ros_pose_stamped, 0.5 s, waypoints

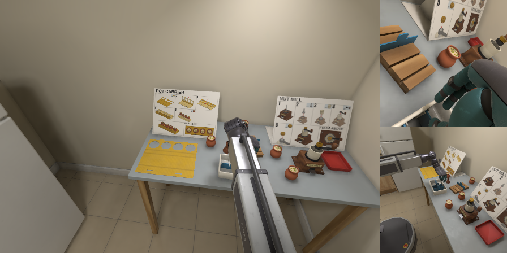R 719 -51 905, 0 0 -100, 38 -92 0, 21, tips 15 30 122, 24 66 123, 6 66 123, -9 31 78, -18 32 70. Camera 40 179 1577, 79 7 -61, 9 -100 0
pose: {position: {x: 0.7192, y: -0.0507, z: 0.9051}, orientation: {x: 0.981, y: 0.195, z: 0.000, w: 0.001}}
gripper: {position: 0.0212}
thumb: {thumb_x: 0.0148, thumb_y: 0.0296, thumb_z: 0.1222}
index: {index_x: 0.0237, index_y: 0.0660, index_z: 0.1228}
middle: {middle_x: 0.0062, middle_y: 0.0655, middle_z: 0.1231}
ring: {ring_x: -0.0086, ring_y: 0.0313, ring_z: 0.0783}
little: {little_x: -0.0182, little_y: 0.0322, little_z: 0.0700}

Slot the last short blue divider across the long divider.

pose: {position: {x: 0.8183, y: -0.1020, z: 0.9052}, orientation: {x: 0.831, y: 0.557, z: -0.001, w: -0.003}}
gripper: {position: 0.0221}
thumb: {thumb_x: 0.0149, thumb_y: 0.0294, thumb_z: 0.1222}
index: {index_x: 0.0237, index_y: 0.0651, index_z: 0.1228}
middle: {middle_x: 0.0062, middle_y: 0.0650, middle_z: 0.1231}
ring: {ring_x: -0.0086, ring_y: 0.0312, ring_z: 0.0780}
little: {little_x: -0.0180, little_y: 0.0324, little_z: 0.0705}
